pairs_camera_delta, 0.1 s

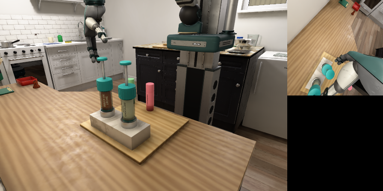R -143 -147 548, 37 92 -15, -46 32 83, 96, tips 15 -12 123, 24 106 124, 6 106 126. Base. Camera 365, -2 -92 -38

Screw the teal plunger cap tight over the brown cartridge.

position x=+7 y=-45 z=-9 rotation rx=+0.0 ry=+0.0 rz=+0.0 thumb thumb_x=+0 thumb_y=+0 thumb_z=+1 index index_x=+0 index_y=+0 index_z=+0 middle middle_x=+0 middle_y=+0 middle_z=-1 | base forward=+0 left=+0 turn_left=+0.0
